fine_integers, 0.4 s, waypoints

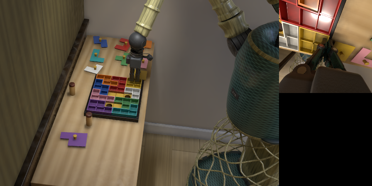R 566 -367 40, 0 0 -100, -39 -92 0, 2. Camera 1086 1117 1291, -27 -71 -65, -95 29 7
56576,-36728,4003,30774,-6255,7,246

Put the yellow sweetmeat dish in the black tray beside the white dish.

56527,-36646,3965,30694,-6238,-13,1589
